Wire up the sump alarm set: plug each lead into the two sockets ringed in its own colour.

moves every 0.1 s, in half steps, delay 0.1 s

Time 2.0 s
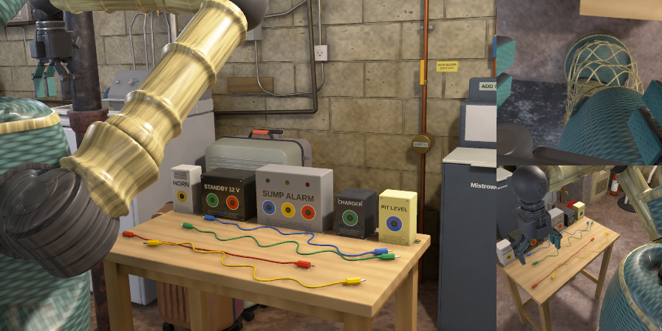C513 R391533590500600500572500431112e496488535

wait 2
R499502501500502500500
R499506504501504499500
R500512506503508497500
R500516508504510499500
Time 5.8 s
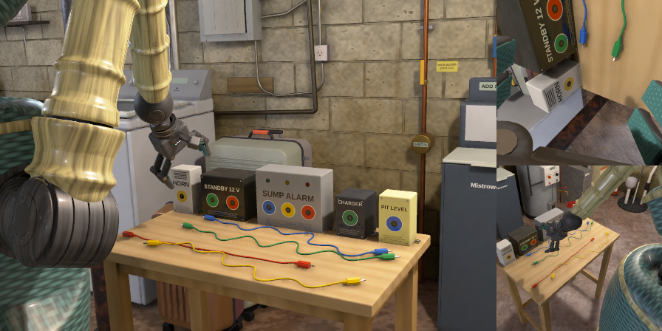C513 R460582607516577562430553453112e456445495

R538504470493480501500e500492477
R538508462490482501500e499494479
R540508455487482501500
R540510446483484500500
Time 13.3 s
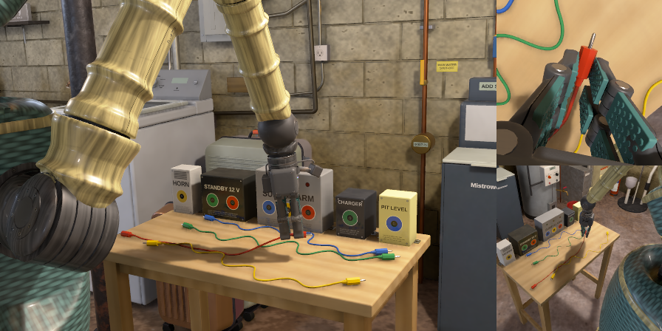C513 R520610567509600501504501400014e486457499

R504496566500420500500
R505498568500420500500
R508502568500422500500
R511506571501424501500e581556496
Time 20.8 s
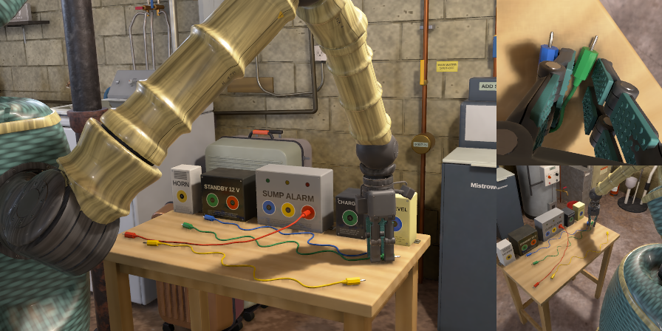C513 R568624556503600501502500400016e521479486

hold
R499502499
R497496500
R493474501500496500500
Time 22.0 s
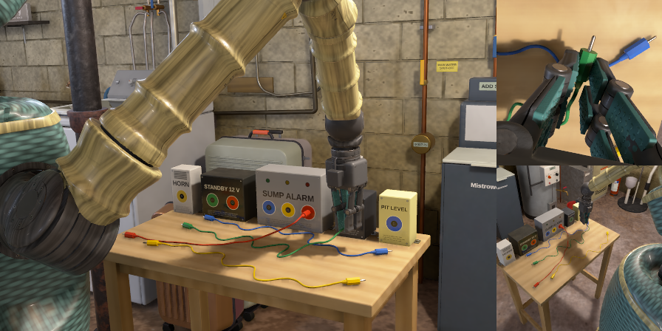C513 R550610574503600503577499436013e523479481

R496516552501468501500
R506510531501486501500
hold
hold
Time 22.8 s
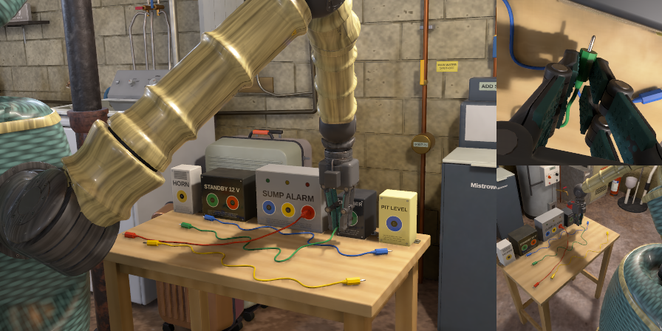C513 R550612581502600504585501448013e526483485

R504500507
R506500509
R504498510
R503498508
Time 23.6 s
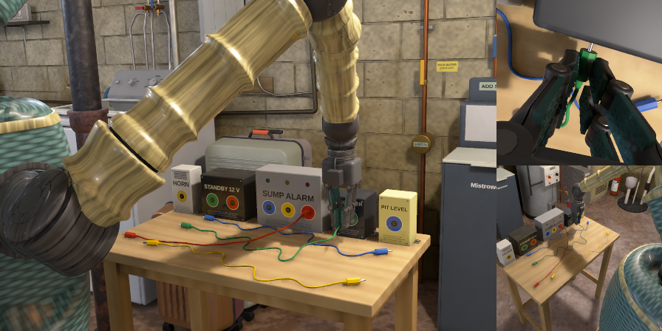C513 R552612585502600504585501448013e526485488

R504498510
R506498511
R507498513
R507498516
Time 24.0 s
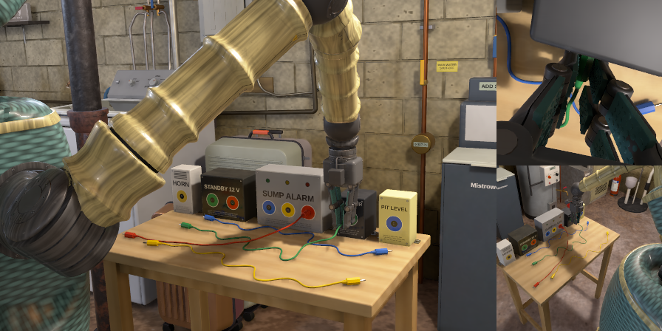C513 R553612586501600503585500448013e527486490

R507498516
R508498517
R500502503500500500500
R497500500501500499500
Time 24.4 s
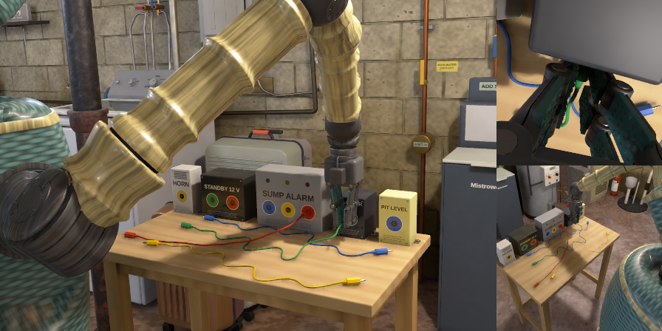C513 R554612587501600502585500447013e527487490

R497500500
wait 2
R497500500
hold
R500498503501498499500
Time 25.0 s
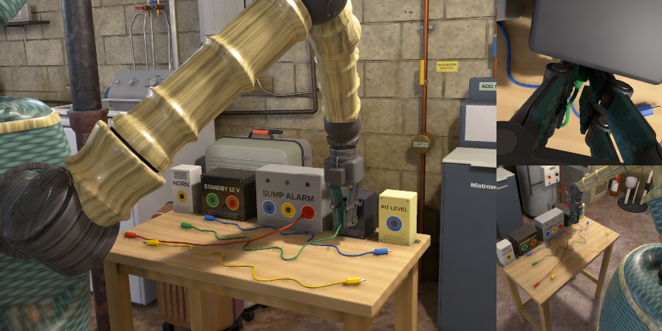C513 R554612587502600503585500447013e526486490

R501498507
R503498511
R504498513
R507498516
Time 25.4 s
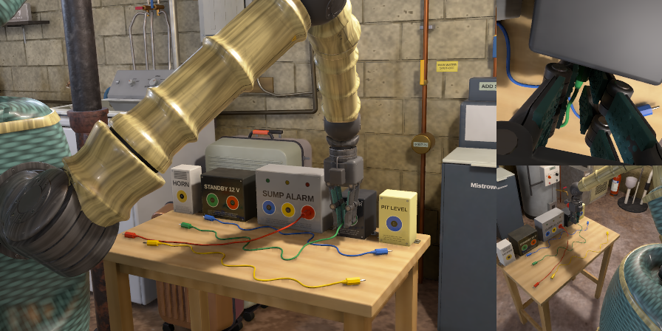C513 R554612587502600502585500448013e526486491

R508498520
R510498521
R511498523
R513498524
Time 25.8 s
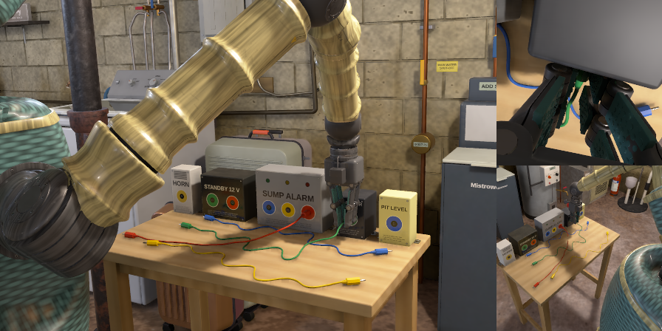C513 R554612587501600501585500448013e526487492

hold
hold
R510498521
R504498513
R499498504
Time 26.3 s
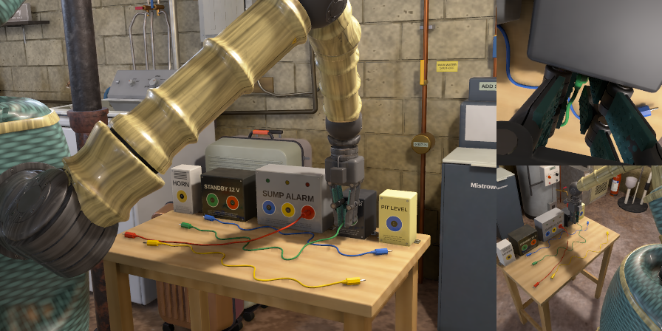C513 R554612588501600501585500448013e526487492

R497498503
R497498503
hold
R499498501
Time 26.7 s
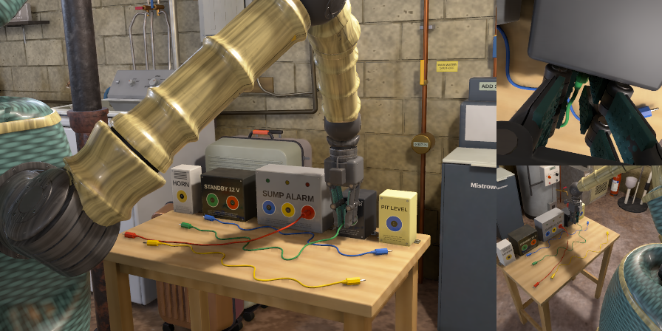C513 R554612588502600502585500448013e526486492

hold
hold
hold
hold
R497496500501500501517
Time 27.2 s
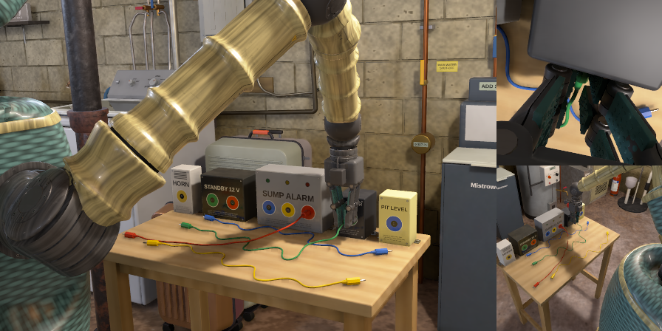C513 R554613588502600503585500448013e526486491

hold
R497498500501500499500
R499500501
R497486500
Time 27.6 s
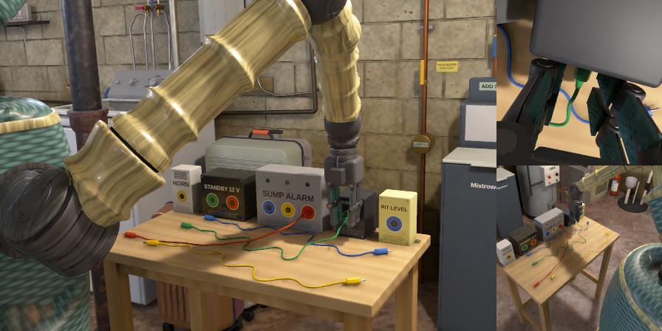C513 R554612588502600504585500448030e526486491

R497462492500504500500e493484479
R503446475500522500500e485470467
R514448452500548500500e475458463
R526472435500566500500
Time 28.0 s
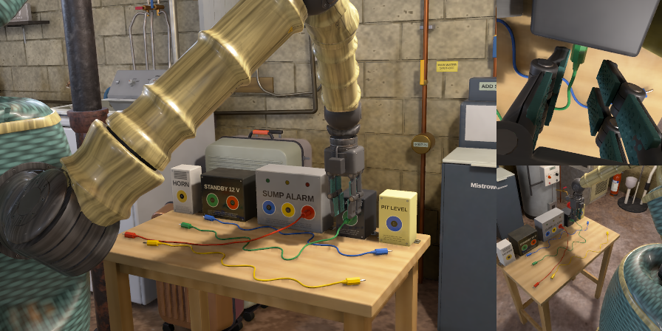C513 R555603582503600503575500434030e522480485

R536504428500574500500
R538532431499576501500
R538548437499574501500e489494511
R530554451499560499500e497502517
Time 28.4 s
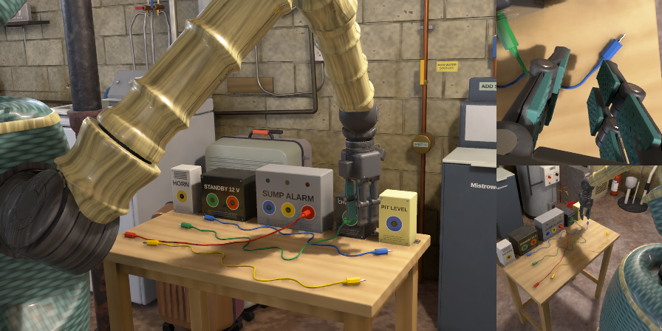C513 R563608568503600502529501404030e518475483

R517554469499540499500e504510524
R507540487499520499500e503510523
R501518496e499504513
R499502499500500500500e499500504
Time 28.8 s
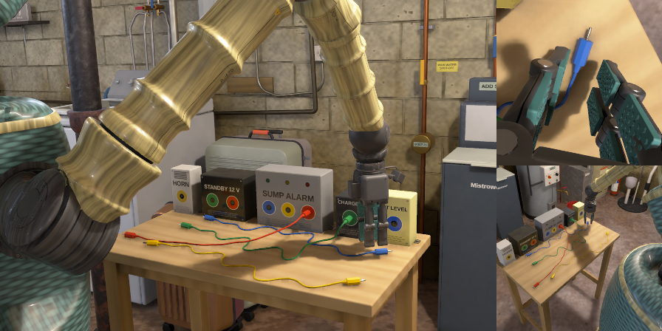C513 R566617563503600501510500400030e519477487

hold
R499500501
R500508503500502500500
R503516506500504500500
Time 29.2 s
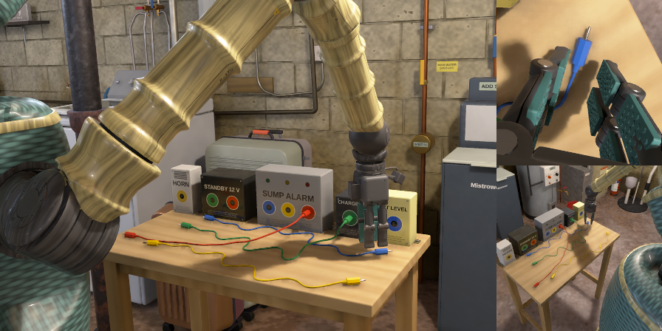C513 R565617563503600501509501400030e519477488

R504524507500504500500
R503528506
R500526503
R499520499
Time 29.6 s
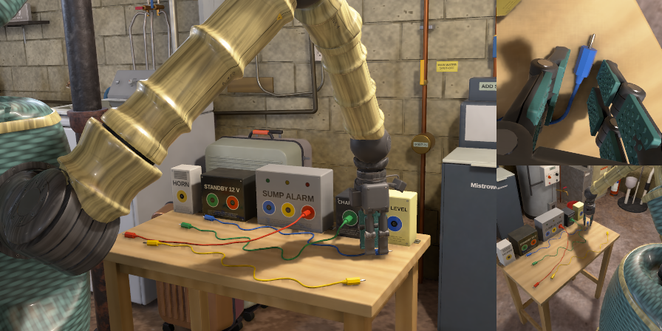C513 R566623564503600501508500400030e521480491

R499512499500500500470
hold
hold
hold
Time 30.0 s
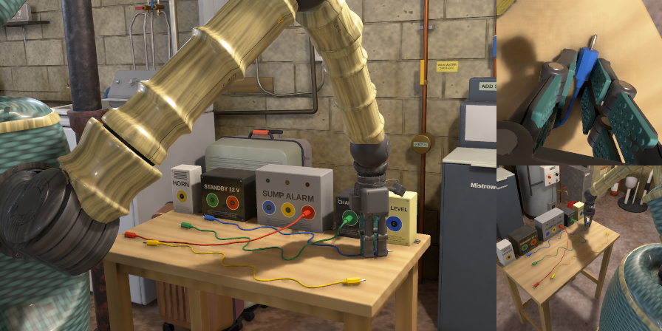C513 R566624564503600501507501400014e521480491

hold
hold
R500490500
R499468499500496500500
R497450500500478500500e499484462
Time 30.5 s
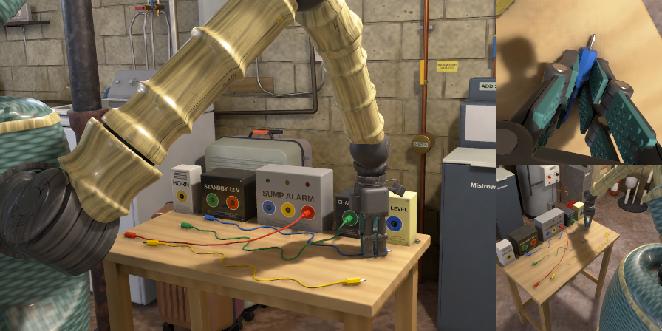C513 R566622564503600501508501400013e520479490

R497446497500452500500e513492442
R504454496500432500500e526504432
R513464493500424500500e536518428
R523478494500424500500
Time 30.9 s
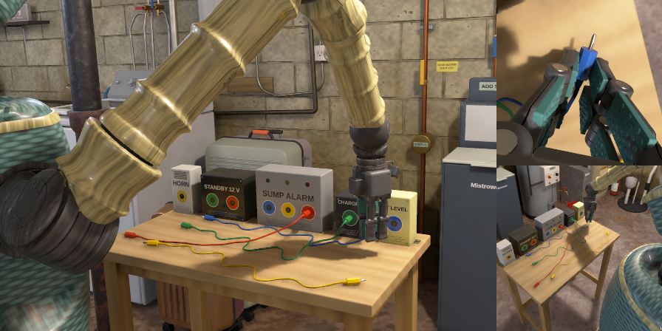C513 R566612563503600502545500411013e525479477

R528494503499424501500
R531510514499438501500
R527516524500458500500
R515510521501478499500
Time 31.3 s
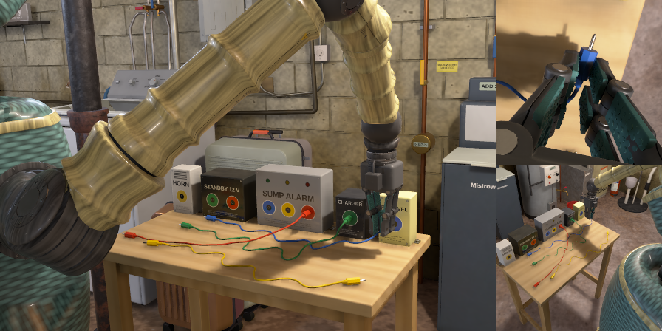C513 R573611565501600503582500443013e533488472

R504502513501492499500
hold
hold
hold
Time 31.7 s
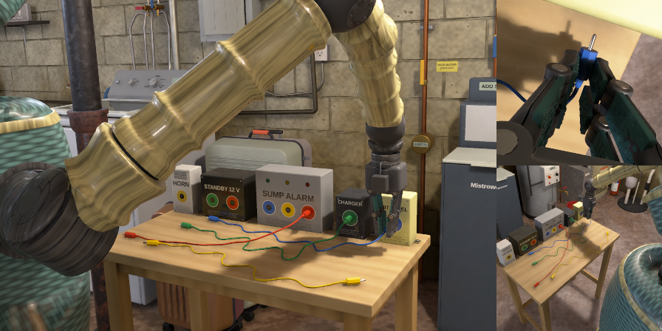C513 R574612567502600503586500448013e533489473

R500500500
R501500504
R501500507
R503498508
R504498507
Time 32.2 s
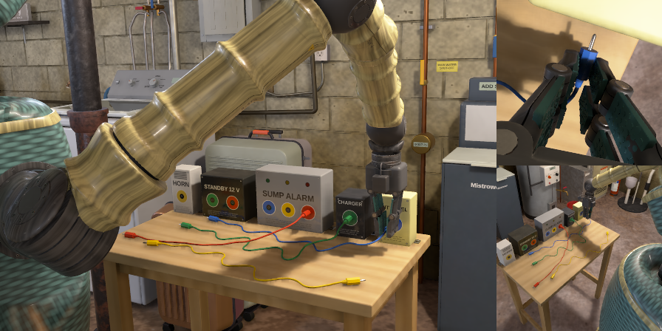C513 R574613568502600503585500448013e533490474

R504498507
R504500507
R503500508e506508503
R504498510
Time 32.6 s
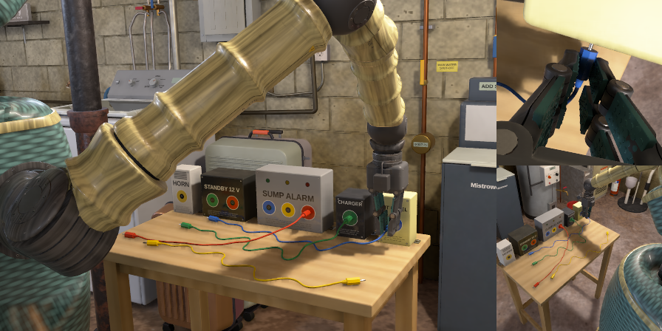C513 R576612570502600503585500448013e534491475

R504498510
R504500510
R506500511
R507500513
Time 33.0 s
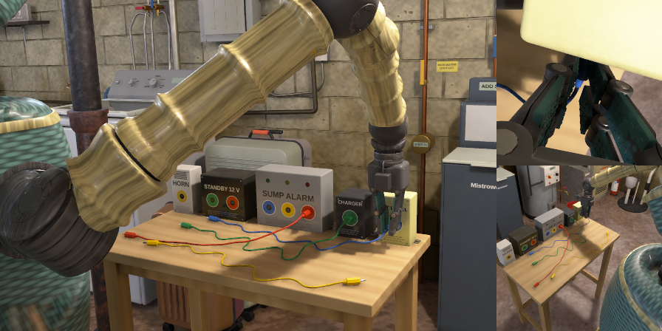C513 R576612571502600503585500448013e535492476

R507500513
R508500517
R510500518
R511500520
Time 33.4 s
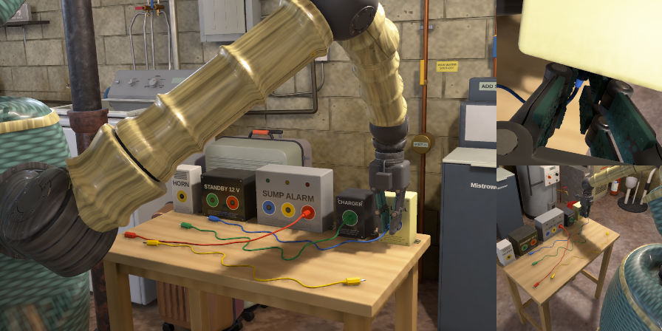C513 R577612572501600502585500448013e535492478

R510500518
R513500521
R514500525
R515500527
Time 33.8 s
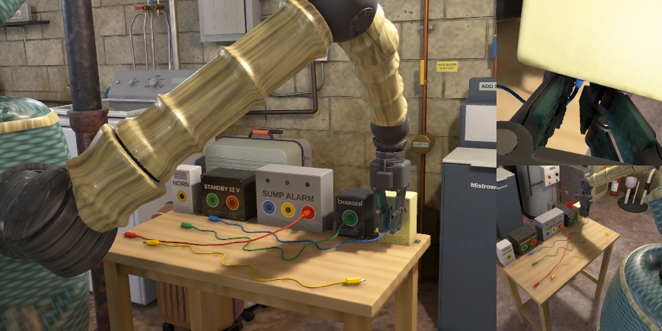C513 R578612573500600501585501448014e535493479

R500502503501500499500
R499500499504500499500
R497500500
R499500501
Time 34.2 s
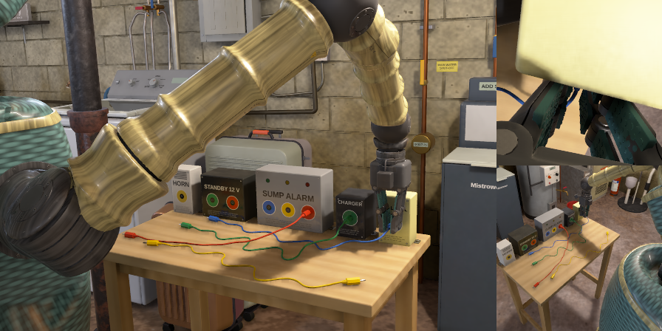C513 R578613573500600502585501448013e535493479

R499500501
hold
R499498499503500497500
hold
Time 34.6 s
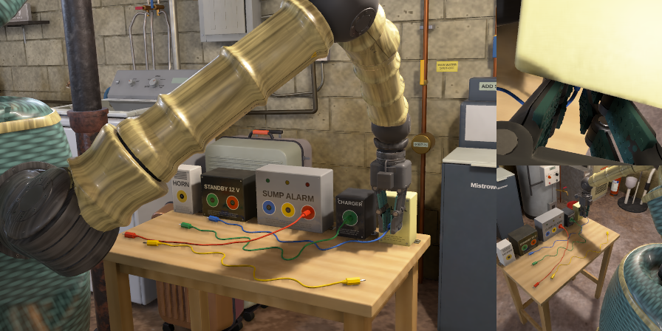C513 R578613573501600502585501448013e535492478

R497498497
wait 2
R499498499
hold
R499498499
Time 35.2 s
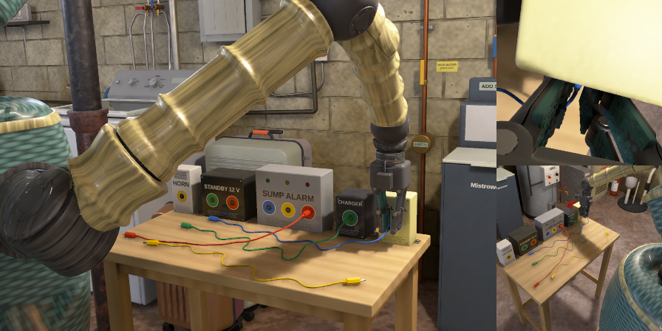C513 R578613573501600503585501448013e535492478

hold
R500498500
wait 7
R499500501500500500517
hold
hold
hold
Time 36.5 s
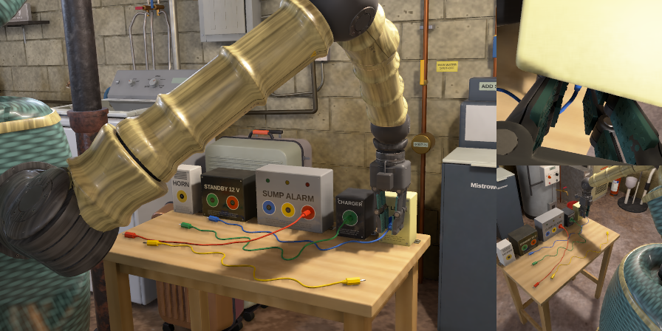C513 R578613573501600503585501448030e535492478

R499498499
R490480499
R479454499500502500512
R445442515501502499500
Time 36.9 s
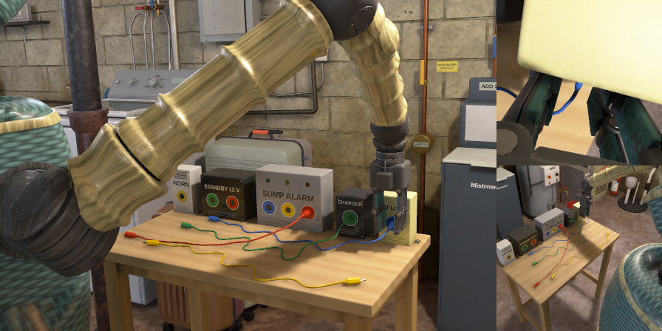C513 R577610573501600503585501448030e533489477

R407450536503504497500e459450513
R384468556503506497500e452452534
R377486563501506499500e447458552
R372498567504506499500e445464563
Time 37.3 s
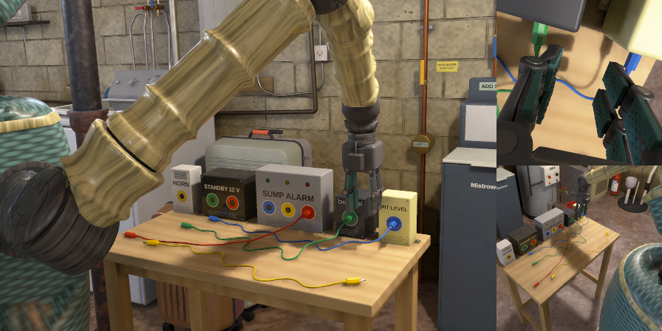C513 R557601582503600505584500445042e522479483

R375502567504508499500e442466566
R375506567506508497500e436470572
R377508569506508497500e432472576
R375510567506508497500e428476578
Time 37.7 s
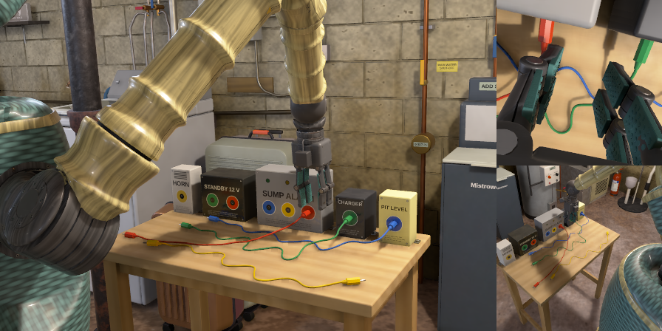C513 R530602596506599508580500440042e508472499

R377510569506508497500e423480579
R377514569504508499500e416486580
R377514572504508499500e412490582
R378516570506508497500e411496577
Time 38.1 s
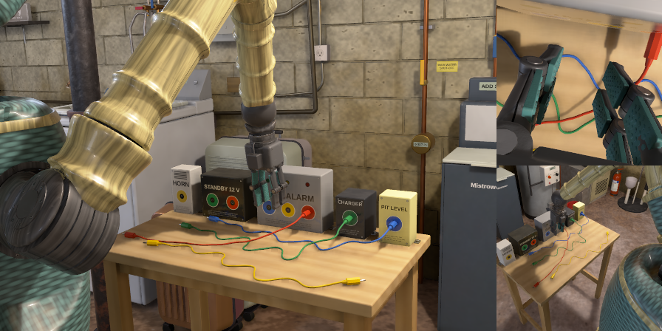C513 R503605611509599511576500435042e489468517

R380516569506508497500e409502576
R382520569503506497500e409510576
R385526572503504497500e412518576
R412534562504504499500
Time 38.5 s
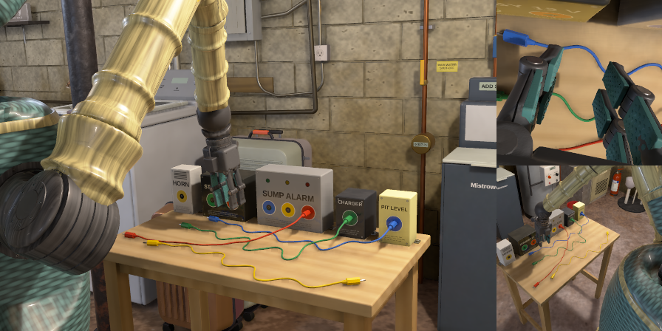C513 R477609626512599512573500431042e469470534

R447538546
R480528525
R497512508
hold
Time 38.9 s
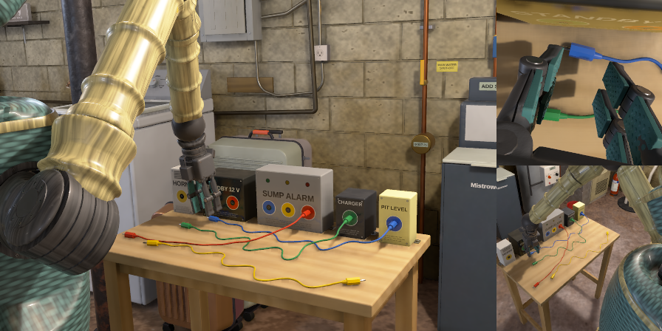C513 R467616634512598513572500430042e464474541

hold
hold
hold
R503510503
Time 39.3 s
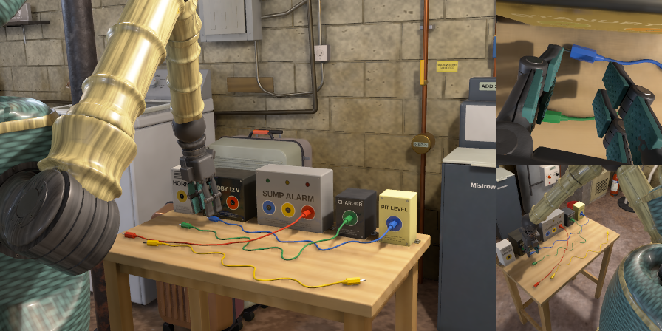C513 R467615634512598514572501430042e464474541

R504520507
R504524507
R503522506500498500500
R501518501
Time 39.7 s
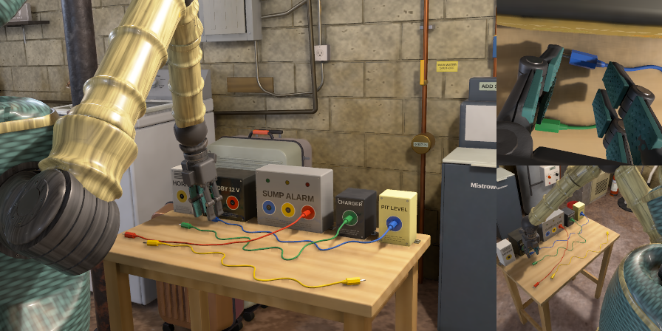C513 R468619636512598514572501430042e464477544

R500514500501500499460
R499506499500500497460
R499500499499500499461
hold
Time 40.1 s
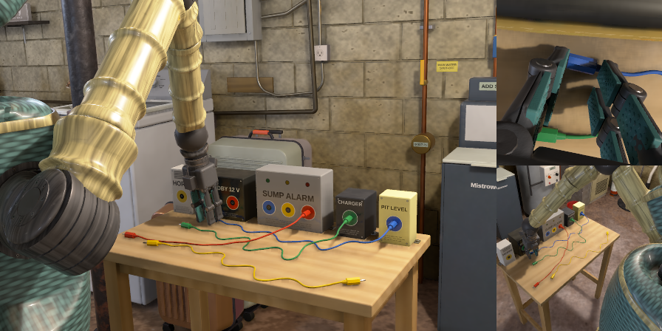C513 R468621635513598514572500431026e463478545

R500500500
R497496494
R492492489
R489492483
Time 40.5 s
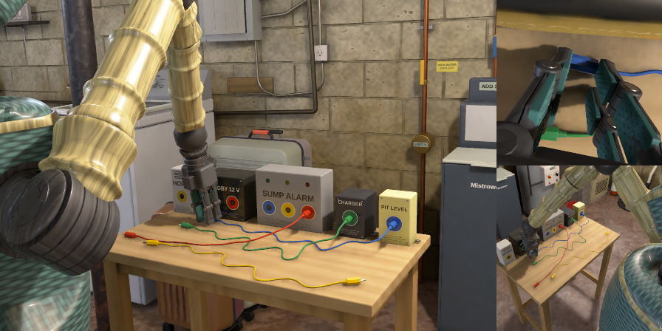C513 R468621635513598514572500431025e463477544

R487496479
R489502480
R492506486500500500510
R494506491
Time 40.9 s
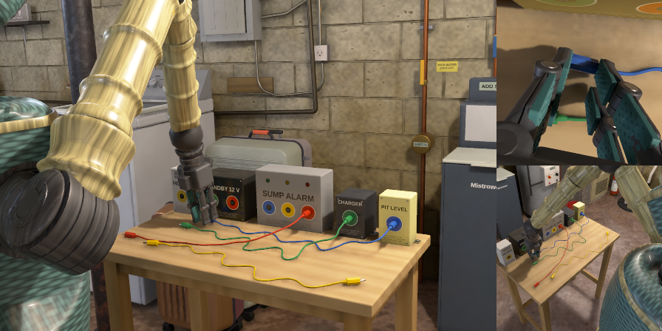C513 R465621631513598514572500431025e460475543

hold
hold
R501496501e513500496
R503480500500498500500e520492486
